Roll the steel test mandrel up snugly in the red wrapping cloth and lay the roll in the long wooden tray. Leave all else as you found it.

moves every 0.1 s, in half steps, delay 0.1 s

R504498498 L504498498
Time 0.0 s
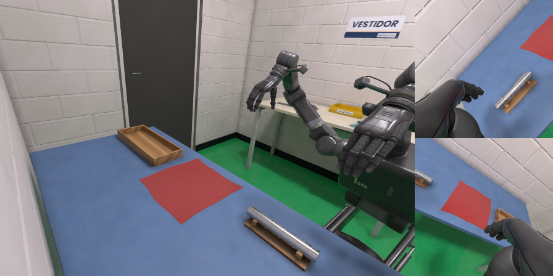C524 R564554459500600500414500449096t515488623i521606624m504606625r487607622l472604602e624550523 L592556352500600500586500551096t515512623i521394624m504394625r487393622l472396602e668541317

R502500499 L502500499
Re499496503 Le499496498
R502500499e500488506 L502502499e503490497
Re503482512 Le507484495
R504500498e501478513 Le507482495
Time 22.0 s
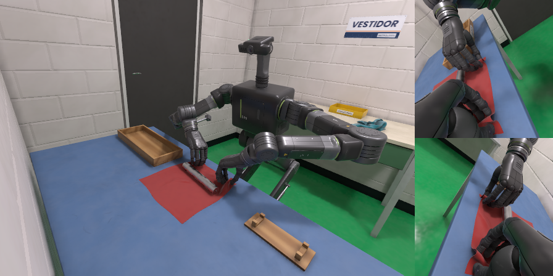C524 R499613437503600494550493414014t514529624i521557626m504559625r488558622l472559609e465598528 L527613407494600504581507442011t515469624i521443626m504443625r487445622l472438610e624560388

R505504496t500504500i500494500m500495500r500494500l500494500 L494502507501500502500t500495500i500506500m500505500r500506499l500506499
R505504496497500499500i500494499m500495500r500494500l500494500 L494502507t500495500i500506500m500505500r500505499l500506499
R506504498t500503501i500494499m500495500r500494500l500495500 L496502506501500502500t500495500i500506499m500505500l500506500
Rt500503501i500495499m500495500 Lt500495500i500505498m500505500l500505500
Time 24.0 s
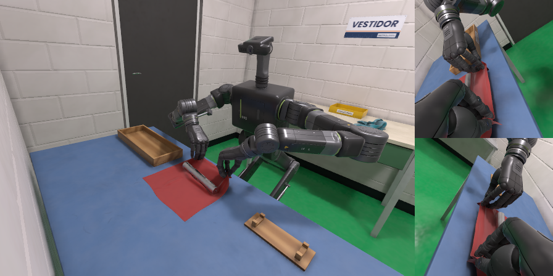C524 R499606436504600493550492414000t514538624i522549625m504548626r488547622l472549610e464595525 L526606408493600505581508442000t513460624i522450626m504451626r487453621l472451609e624558388

hold
hold
hold
hold
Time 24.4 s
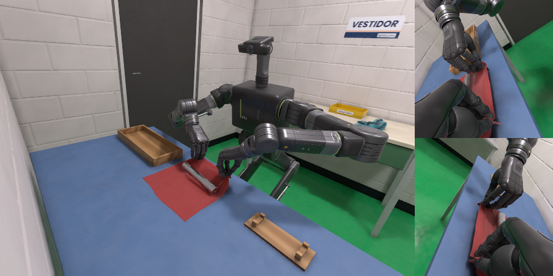C524 R500606436504600493550492414000t514538624i522549625m504548626r488547622l472549610e464595525 L526606408493600505581508442000t513460624i522450626m504451626r487453621l472451609e624558388

hold
hold
hold
hold
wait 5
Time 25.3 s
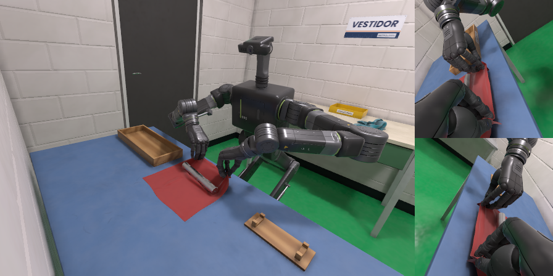C524 R500606436504600493550492414000t514538624i522549625m504548626r488547622l472549610e464595525 L526606408493600505581508442000t513460624i522450626m504451626r487453621l472451609e624558388

hold
hold
hold
hold
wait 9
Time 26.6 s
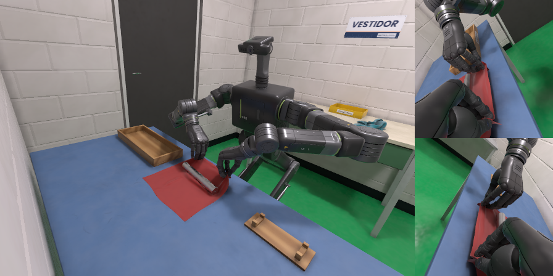C524 R500606436504600493550492414000t514538624i522549625m504548626r488547622l472549610e464595525 L526606408493600505581508442000t513460624i522450626m504451626r487453621l472451609e624558388

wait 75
R485492489503508501500 L479490487498500496500e474490495
R467486477507518501500 L460482471496498495500e449484493
R457482468508524503500 L445480462495498493500e436482492
R457486470508524503500 L447484461494496492500
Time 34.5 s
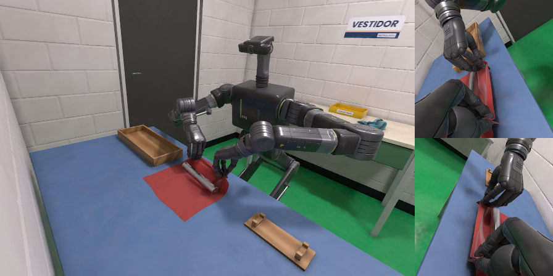C524 R495604433503600496543495410000t514538624i522549625m504548626r488547622l472549610e464593523 L521604404495600503581506442000t513460624i522450626m504451626r487453621l472451609e620556387

R459486469506524504500 L447482461495492493500
R459486469505522502500 L450482462496488495500
R460490471503522503500 L451488464497486499500
R461498473501520502500 L451494464497482499500
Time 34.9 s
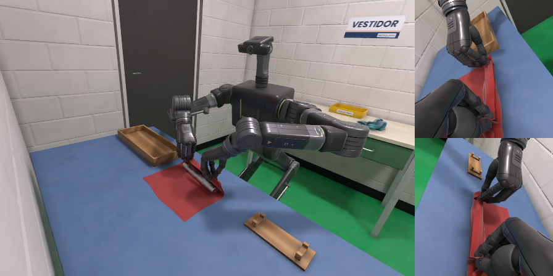C524 R487602426501600500528500404000t514538624i522549625m504548626r488547622l472549610e464588518 L510601396500600501585501447000t513460624i522450626m504451626r487453621l472451609e608554386

R463506474498518501500 L453504465498482501500
R464514476498516501500 L457512468500482500500e456500503
R470522480500514500500 L463522474500484500500e465502504
R478526483500512500500 L469528478498486501500
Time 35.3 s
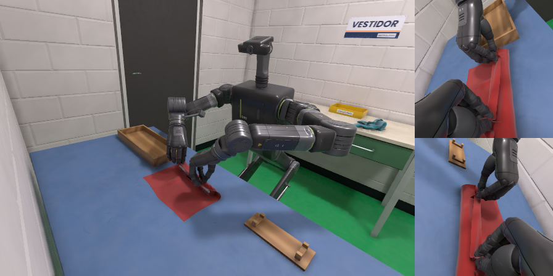C524 R479604420500600500516500401000t514538624i522549625m504548626r488547622l472549610e465587515 L501603389500600501591500458000t513460624i522450626m504451626r487453621l472451609e599554387

R485528489498512501500 L478534483498486501500
R488526492498510501500 L483534490498488501500
R492518497 L491520495498492501500
R498508501500504500500
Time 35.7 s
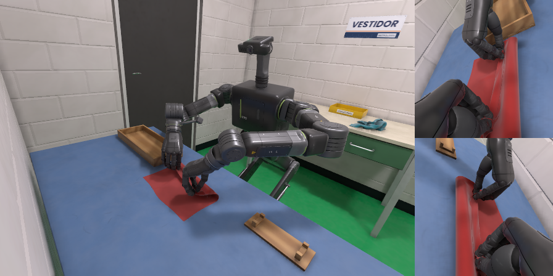C524 R476610418501600500509500400000t514538624i522549625m504548626r488547622l472549610e466588514 L496610386500600500594500466000t513460624i522450626m504451626r487453621l472451609e595556387

hold
hold
hold
hold
R498498501t504527488i498486494m501494496r499503500l499503500 L498498501t505474488i498514494m501507496r500497501l499497501
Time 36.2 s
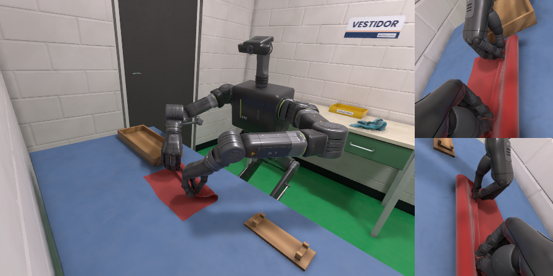C524 R476610418501600500508500400000t514538624i522549625m504548626r488547622l472549610e466589514 L496610385500600500594500466000t513460624i522450626m504451626r487453621l472451609e595556387

R496498500t502505496i500505500m500511500r498517502l497513502 L495498498t503496497i500495500m500489500r499484503l497485503
R493498499t501480501i501529502m500528501r498530502l497527502 L492498497t502523501i500474502m500470502r499469502l499469501
R492492497t502470501i501533501m500530501r500532500l501532499 L492492497t502530501i500468500m500465501r500471500l501468499
R492468497t501469501i500528499m500520500r501520498l503523498 L493468499t501531501i499472499m501476498r501482498
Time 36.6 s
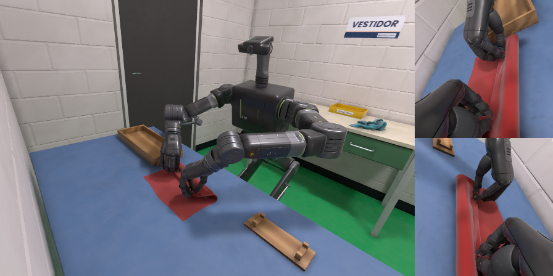C524 R475611417501600500508500400005t514537623i521556627m504559626r486563624l469563612e466589514 L495610385500600500594500466005t515461623i522443626m503439627r486437624l469436612e593557387

R493440499t501478498i500514497m500513498r502510498 L495440498t500515499r501491498l502490498
R484420504500504500500t500493499m500507499l501504499 L499424507500492504500i499496499r501494499e507464501
R473418513500510500500t500501500i500502499e486450497 L506430519499484509500t500501500
R448436530501524502500m500501500 L513454531497474514500
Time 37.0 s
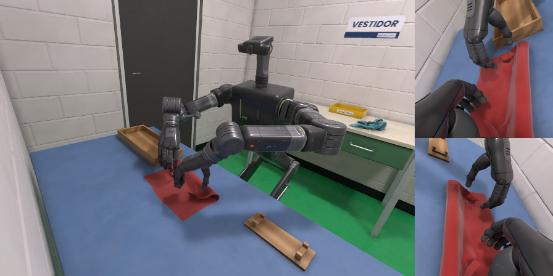C524 R473601416501600500507500400063t515505624i521584625m504583625r487584622l472586610e465583512 L494601384499600500595501468060t515490624i521415625m504415625r487417622l472414609e593553388

R424454546501534502500 L517478541496468517500
R411468556500540500500 L519496546497464519500
R409470557500540500500 L519498546498464520500
R416472554500538500500 L520500548498464520500
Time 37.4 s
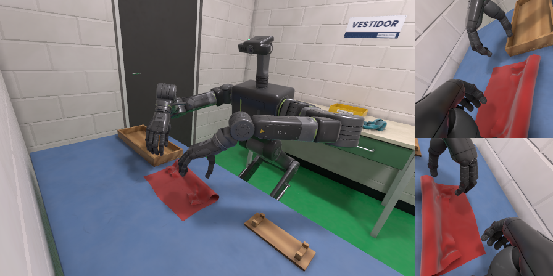C524 R460591424500600500486500401061t515509624i521585625m504584625r487584622l472587609e461577518 L497595391488599496599511488060t515491624i521416625m504415625r488415622l472413609e604547387

R428476547501534502500 L520502548498464520500
R458484528499522503500 L519502546498464520500
L519504546498464520500
L517502547496464521500
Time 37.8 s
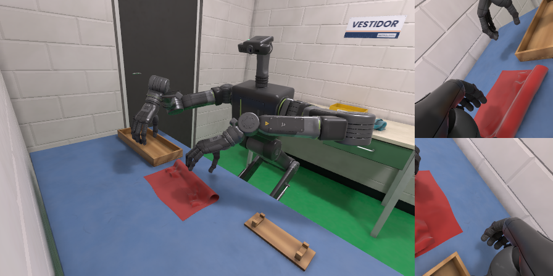C524 R445586433500600500464500407061t515509624i521585625m504584625r487584622l472587609e457575525 L500596400476597490596525512060t515491624i521416625m504415625r488415622l472413609e611547387

L516502545496464521500
L516500545496462521500
L516500545498464520500
L517500547498464520500
